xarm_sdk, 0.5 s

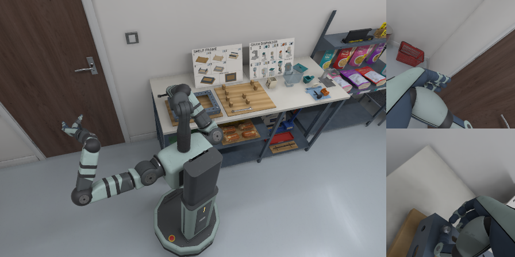R 600 -267 883, 7 -7 -100, 80 -59 10, 11, tips 14 22 91, 14 55 92, 6 37 62, -8 34 55. L 463 396 1182, 93 -38 -5, -34 -88 34, 81, tips 13 10 103, 18 -89 104, 3 -89 105, -11 -90 102. Base. Camera -500 394 2081, 50 -40 -77, -59 -81 4
right.set_servo_cartesian([599.9, -266.7, 883.1, 174.5, 0.8, 53.9])
right.set_gripper_position(116)
right.move_thumb(13.8, 22.4, 91.2)
right.move_index(14.4, 55.5, 91.7)
right.move_middle(5.6, 36.5, 62.4)
right.move_ring(-8.2, 33.8, 55.1)
left.set_servo_cartesian([463.2, 396.3, 1181.7, 97.9, -70.2, 60.4])
left.set_gripper_position(850)
left.move_thumb(12.6, 10.3, 103.3)
left.move_index(17.7, -89.0, 104.3)
left.move_middle(3.4, -89.5, 105.3)
left.move_ring(-10.6, -90.1, 102.1)
base.move(0.0, 0.0, 0.0)

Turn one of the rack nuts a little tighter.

right.set_servo_cartesian([600.3, -266.4, 881.9, 179.1, 4.1, 53.6])
right.set_gripper_position(107)
right.move_thumb(16.8, 23.4, 89.2)
right.move_index(15.0, 55.4, 92.2)
right.move_middle(5.6, 36.6, 62.6)
right.move_ring(-8.2, 33.8, 55.2)
left.set_servo_cartesian([462.4, 396.5, 1181.9, 97.9, -70.2, 60.4])
